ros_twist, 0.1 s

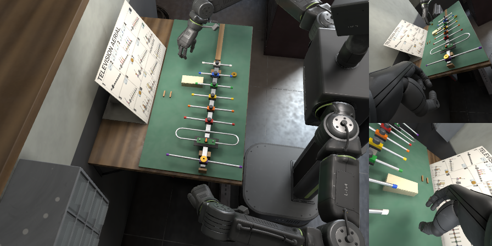R 574 -226 94, 4 -1 -100, 54 84 1, 32, tips 13 17 104, 20 62 105, 5 62 105, -8 34 56, -18 33 50. L 423 433 189, 0 0 -100, -51 86 0, 3, tips 15 -28 91, 15 -51 92, 5 -37 62, -9 -34 56, -18 -33 50. Base. Camera 419 700 1122, 10 -49 -87, -99 -16 -2

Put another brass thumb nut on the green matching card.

right_twist: {linear: {x: 0.069, y: -0.218, z: -0.008}, angular: {x: 0.02, y: 0.09, z: -0.33}}
right_gripper: {position: 0.033}
right_thumb: {thumb_x: 0.000, thumb_y: 0.000, thumb_z: 0.000}
right_index: {index_x: 0.000, index_y: 0.000, index_z: 0.000}
right_middle: {middle_x: 0.000, middle_y: 0.000, middle_z: 0.000}
right_ring: {ring_x: 0.000, ring_y: 0.000, ring_z: 0.000}
right_little: {little_x: 0.000, little_y: 0.000, little_z: 0.000}
left_twist: {linear: {x: 0.000, y: 0.000, z: 0.000}, angular: {x: 0.00, y: 0.00, z: 0.00}}
left_gripper: {position: 0.003}
left_thumb: {thumb_x: 0.000, thumb_y: 0.000, thumb_z: 0.000}
left_index: {index_x: 0.000, index_y: 0.000, index_z: 0.000}
left_middle: {middle_x: 0.000, middle_y: 0.000, middle_z: 0.000}
left_ring: {ring_x: 0.000, ring_y: 0.000, ring_z: 0.000}
left_little: {little_x: 0.000, little_y: 0.000, little_z: 0.000}
cmd_vel: {linear: {x: 0.000, y: 0.000}, angular: {z: 0.00}}
